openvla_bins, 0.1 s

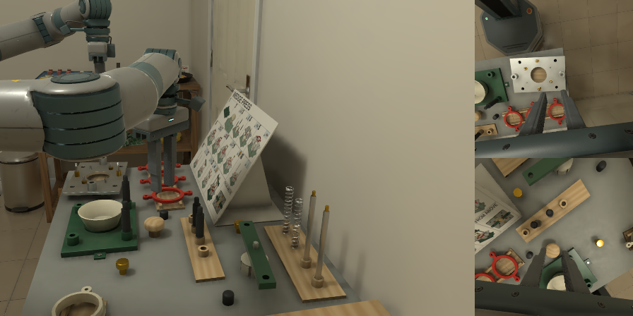R -167 57 929, -5 94 35, -51 27 -82, 34. L -401 -176 1229, -4 94 35, -24 -35 91, 31. Base. Camera 1326, 4 -94 -35

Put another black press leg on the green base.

141 130 133 128 128 128 67 128 128 128 128 128 128 61 128 128 128
